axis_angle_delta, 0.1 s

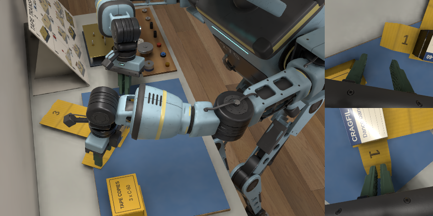R 482 -121 79, 15 11 -98, 58 -81 -1, 8. L 670 82 98, 2 -15 -99, -81 -58 7, 45. Base. Camera 969 807 1046, -40 -58 -71, -83 56 0

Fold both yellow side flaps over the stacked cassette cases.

right position: -3.1 -2.5 -1.4; rotation: -0.63 0.78 0.01 4.1; gripper: 0.6
left position: 0.0 -2.5 -2.2; rotation: 0.96 0.27 -0.10 0.1
base: 0.0 0.0 0.0
